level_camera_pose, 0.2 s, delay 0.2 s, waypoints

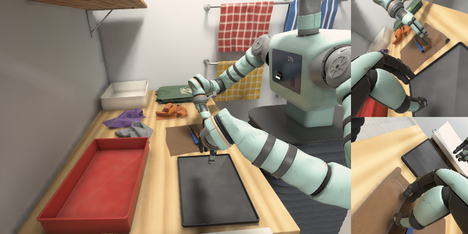R 110 431 768, 0 100 0, 12 0 -99, 30, tips 13 18 104, 18 61 105, 3 61 105. L 79 373 511, -4 98 17, 22 17 -96, 35, tips 13 -16 105, 18 -63 105, 3 -63 105. Base. Camera 1258, -2 43 90, 100 5 0
R527608442500600500512500401030t500500500i500500500m500500500 L520593378496598517522517404035t500500500i500500500m500500500 B500500500

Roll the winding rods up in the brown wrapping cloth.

R529612442500600500512500401032t500499500 L520593378496599517522517404036m500499499
